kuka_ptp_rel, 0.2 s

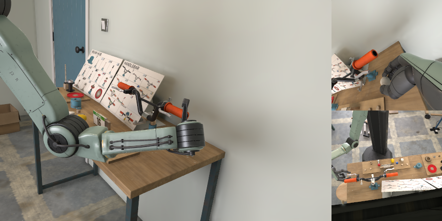R joints 17 29 77 62 -108 18, 612 66 123, -52 79 -33, 83 37 -43, 25, tips 19 32 149, 30 75 150, 8 76 150, -13 52 68. Torso joints 594. Base. Camera 457 -721 498, 16 93 -33, 99 -13 11

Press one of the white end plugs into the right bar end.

PTP_REL {A1 0.54, A2 6.33, A3 -10.99, A4 1.51, A5 0.07, A6 6.05}
GRIP(9.5)
